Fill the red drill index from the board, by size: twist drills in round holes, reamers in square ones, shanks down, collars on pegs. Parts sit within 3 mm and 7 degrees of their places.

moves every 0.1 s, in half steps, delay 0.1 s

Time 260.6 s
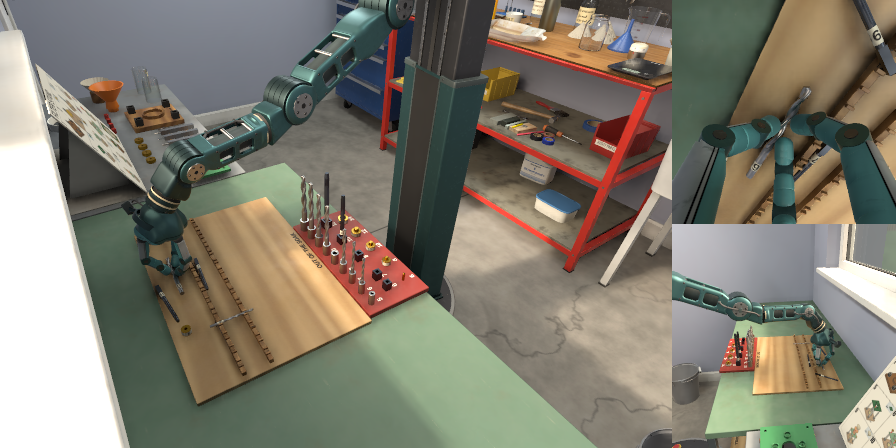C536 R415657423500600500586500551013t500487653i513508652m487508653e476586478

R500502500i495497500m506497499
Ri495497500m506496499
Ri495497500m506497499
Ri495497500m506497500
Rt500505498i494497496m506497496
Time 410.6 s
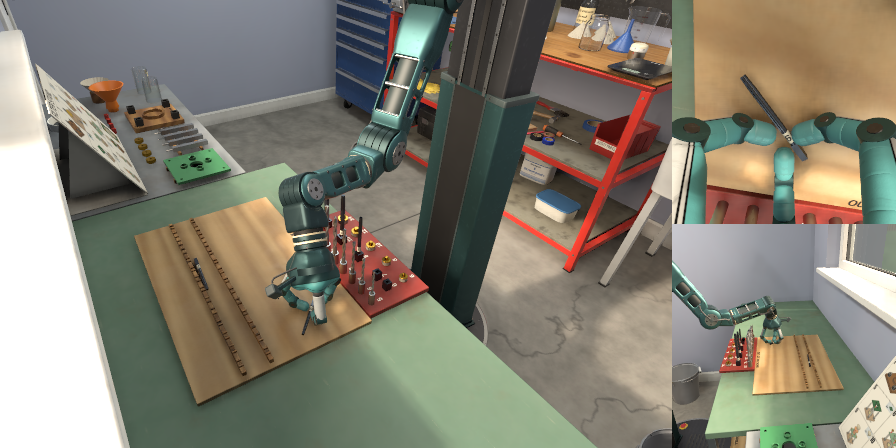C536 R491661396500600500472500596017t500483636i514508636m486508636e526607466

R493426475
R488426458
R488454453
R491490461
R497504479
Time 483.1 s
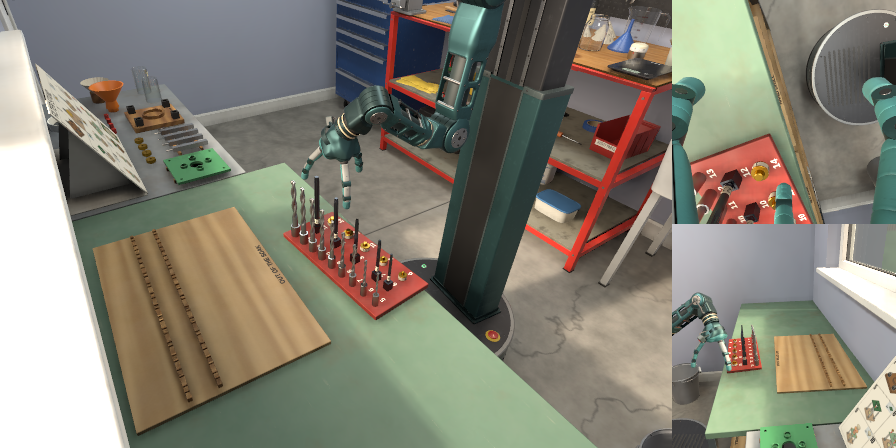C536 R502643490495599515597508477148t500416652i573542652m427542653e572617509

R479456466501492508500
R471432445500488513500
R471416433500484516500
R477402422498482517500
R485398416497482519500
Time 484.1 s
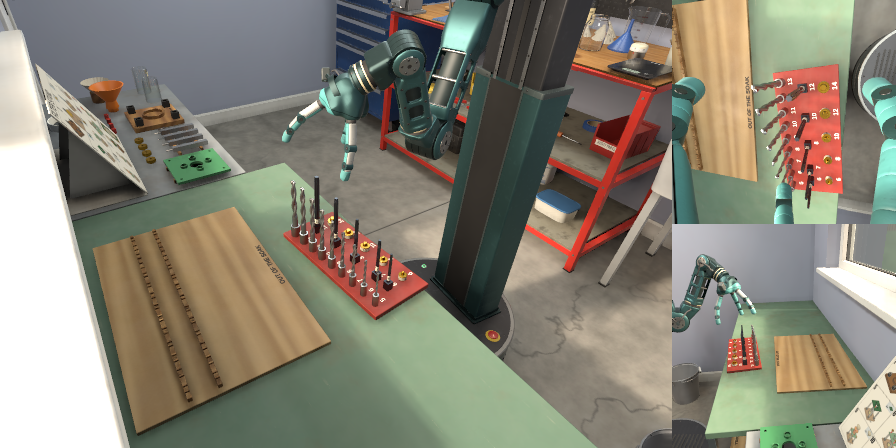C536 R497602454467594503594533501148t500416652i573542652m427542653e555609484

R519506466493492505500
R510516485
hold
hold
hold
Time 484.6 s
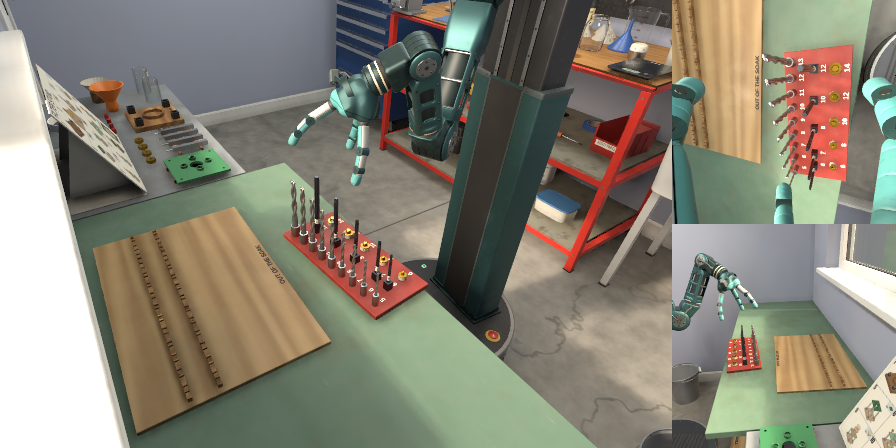C536 R500601448464593498593536504148t500416652i573542652m427542653e557608481

hold
R500500500
hold
hold
hold
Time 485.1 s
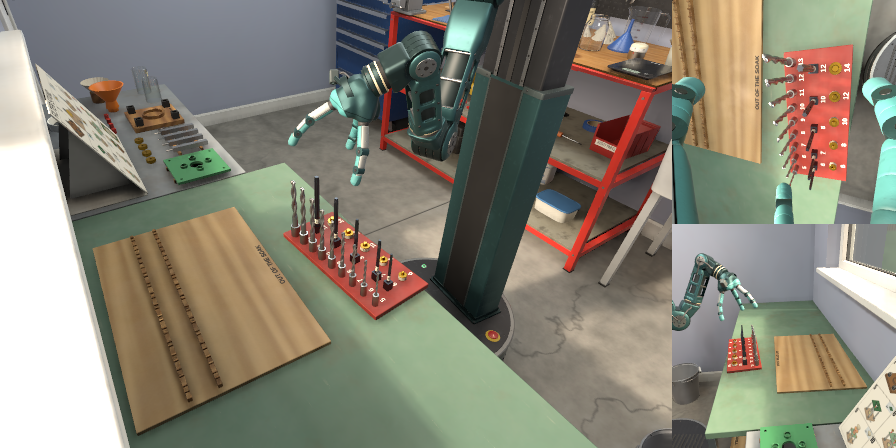C536 R500602448464593498593536504148t500416652i573542652m427542653e557609481

hold
hold
hold
hold
hold
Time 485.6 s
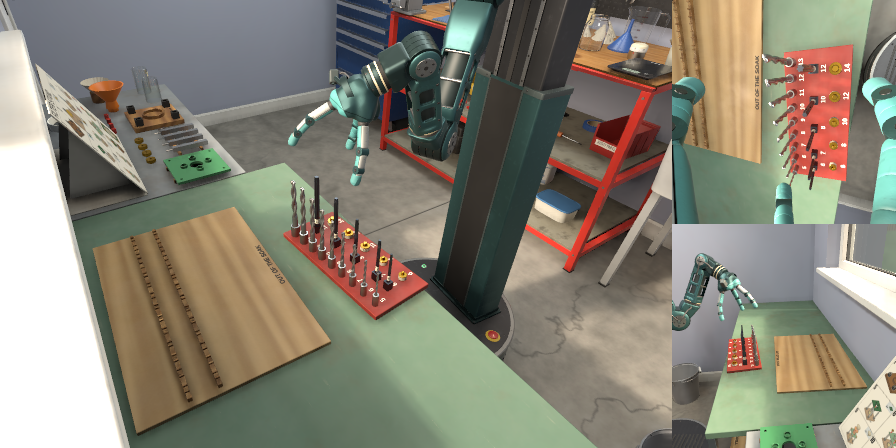C536 R500602448464593498593536504148t500416652i573542652m427542653e557609481

done
